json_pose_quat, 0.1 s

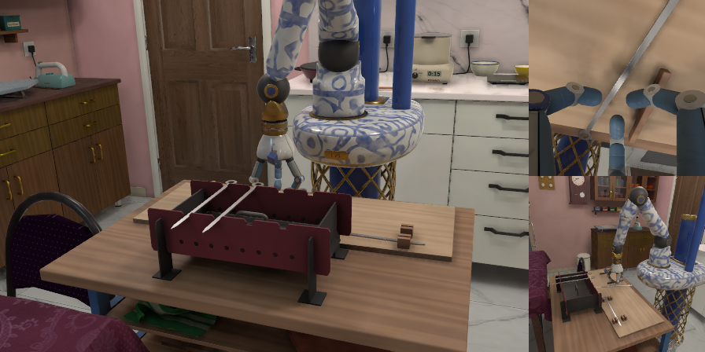R 344 -77 40, -1 0 -100, -24 -97 0, 29, tips 0 -26 133, 17 10 133, -18 11 133. Base. Camera 1452 349 482, -88 -36 -32, -37 93 -4
{"arm": {"position": [0.344, -0.077, 0.040], "rotation": [0.001, -0.993, 0.118, 0.003], "gripper": 0.029, "thumb": [0.000, -0.026, 0.133], "index": [0.017, 0.010, 0.133], "middle": [-0.018, 0.011, 0.133]}, "base": [0.000, 0.000, 0.000]}

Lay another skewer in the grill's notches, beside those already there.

{"arm": {"position": [0.344, -0.077, 0.041], "gripper": 0.025, "thumb": [0.000, -0.022, 0.133], "index": [0.017, 0.009, 0.133], "middle": [-0.017, 0.010, 0.133]}}
